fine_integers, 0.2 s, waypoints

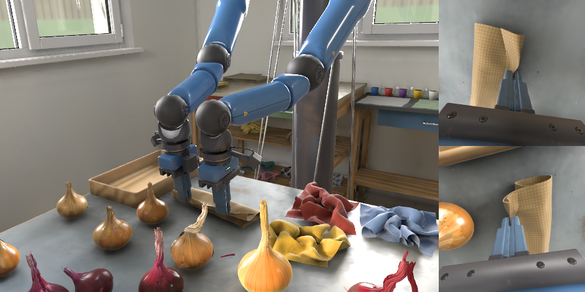R 619 -24 37, -10 0 -99, -99 -2 10, 2. L 623 101 38, -10 0 -99, 99 3 -10, 2. Base. Camera 1262 589 452, -75 -58 -31, -60 80 -3
61906,-2379,3741,21889,-21492,-1177,230,62304,10098,3769,-21349,-21989,1102,207,0,0,0

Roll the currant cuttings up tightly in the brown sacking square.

61927,-2351,3248,21953,-21588,-1010,266,62323,10097,3278,-21339,-21974,1034,301,-3,-57,-6
